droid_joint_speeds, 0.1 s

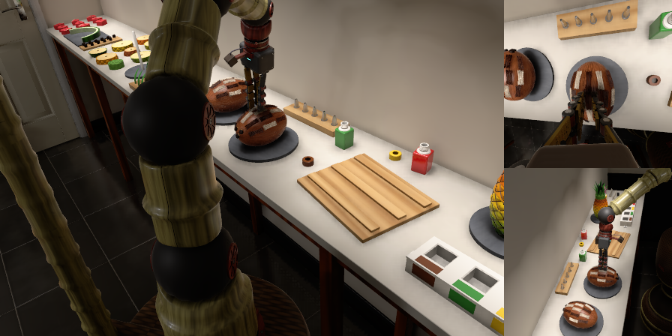R joints -7 6 41 66 8 57 40, 684 117 993, 16 14 -98, -57 -79 -20, 17. Torso joints 119. Base. Camera -354 -273 1510, 77 32 -55, 32 -94 -11

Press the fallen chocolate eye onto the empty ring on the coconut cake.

[-0.01, 0.00, 0.01, 0.01, 0.00, -0.02, 0.01, 0.87, 0.000, 0.000, 0.000, 0.00]
